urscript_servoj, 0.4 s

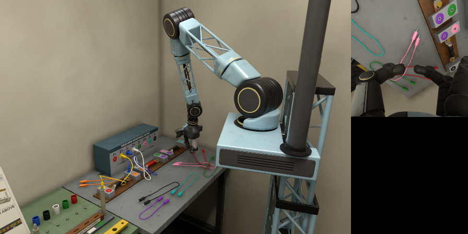R joints 29 55 -23 124 120 18 -107, 414 -429 125, 12 -18 -98, 58 -78 21, 19, tips 0 -22 158, 30 124 157, 0 20 160, -30 125 157. Torso joints 736. Base. Camera 78 1042 832, 26 -91 -32, -96 -28 1
servoj([0.5117, 0.9620, -0.3983, 2.1614, 2.1001, 0.3099, -1.8736])
rq_move(223)
set_thumb([0.000, -0.022, 0.158])
set_index([0.030, 0.124, 0.157])
set_middle([0.000, 0.020, 0.160])
set_ring([-0.030, 0.125, 0.157])
set_torso([0.736])
set_base([0.000, 0.000, 0.0000])

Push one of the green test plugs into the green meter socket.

servoj([0.6637, 0.9339, -0.2419, 2.1111, 2.0289, 0.0103, -2.0933])
set_index([0.030, 0.125, 0.157])
set_ring([-0.030, 0.124, 0.157])
set_base([0.000, 0.000, 0.0001])
